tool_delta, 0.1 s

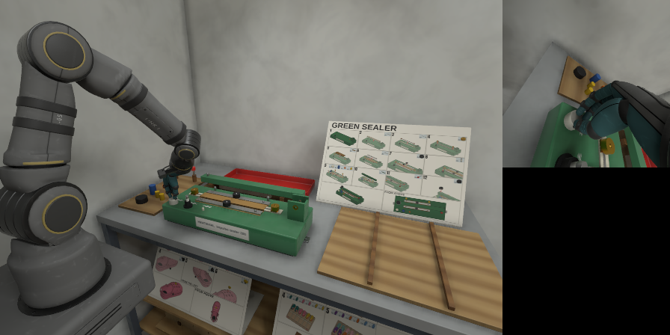R -255 348 719, -3 100 4, -66 -6 75, 5, tips 13 30 104, 20 47 104, 5 47 104. Base. Camera 437, -1 34 94, 100 3 0

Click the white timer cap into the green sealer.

R501501509500500500495t500504499i500499500m500500501 B500500500
